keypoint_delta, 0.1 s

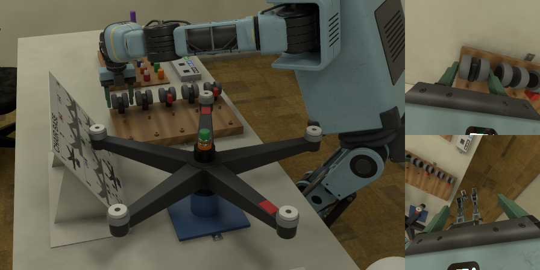R 139 349 1718, 0 100 0, 52 0 86, 110. L -272 766 1485, 1 100 0, 96 -1 29, 62. Base. Camera 803, 0 52 86, 100 0 0

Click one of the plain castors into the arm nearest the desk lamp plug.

R500500500 L501502500476500493522500506 B500500500
